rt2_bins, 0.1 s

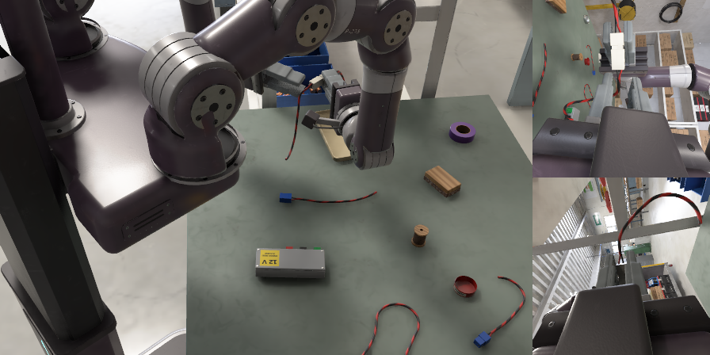R 489 -26 220, 43 90 0, 0 0 -100, 15. L 425 2 224, 33 -94 -7, -21 -15 97, 24. Base. Camera -257 -712 908, 46 55 -69, 76 -65 -1

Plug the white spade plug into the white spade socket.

0 125 122 128 128 128 133 235 127 125 129 140 115 118 190 128 128 128
